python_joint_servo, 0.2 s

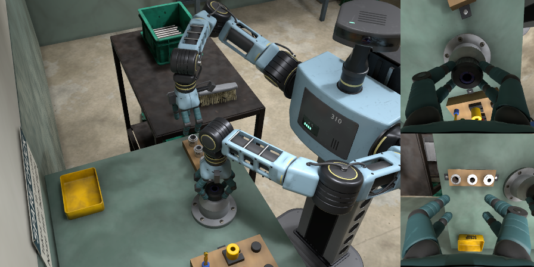R joints 142 64 -125 114 -65 94 146, 407 -281 173, 0 0 -100, 21 98 0, 60, tips 19 -38 131, 19 38 131, -19 38 131, -19 -38 131. L joints 104 1 -96 76 -75 88 -138, 454 -70 94, 0 0 -100, -86 52 0, 38, tips 19 27 130, 19 -28 131, -19 -27 131, -19 26 130. Torso joints 649. Base. Camera 898 502 1025, -41 -59 -70, -82 57 0
right.servo_j([2.486, 1.112, -2.175, 1.987, -1.141, 1.647, 2.549])
right.gripper.move(0.060)
right.move_thumb(0.019, -0.038, 0.131)
right.move_index(0.019, 0.038, 0.131)
right.move_middle(-0.019, 0.038, 0.131)
right.move_ring(-0.019, -0.038, 0.131)
left.servo_j([1.817, 0.023, -1.684, 1.320, -1.308, 1.530, -2.409])
left.gripper.move(0.038)
left.move_thumb(0.019, 0.027, 0.130)
left.move_index(0.019, -0.028, 0.131)
left.move_middle(-0.019, -0.027, 0.131)
left.move_ring(-0.019, 0.026, 0.130)
torso.move(0.649)
base.move(0.000, 0.000, 0.000)

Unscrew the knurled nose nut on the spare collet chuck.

right.servo_j([2.485, 1.112, -2.176, 1.986, -1.141, 1.647, 2.548])
left.servo_j([1.848, 0.020, -1.717, 1.322, -1.275, 1.503, -1.759])
left.gripper.move(0.023)
left.move_thumb(0.018, 0.001, 0.120)
left.move_index(0.019, 0.011, 0.113)
left.move_middle(-0.019, 0.011, 0.113)
left.move_ring(-0.019, -0.011, 0.112)
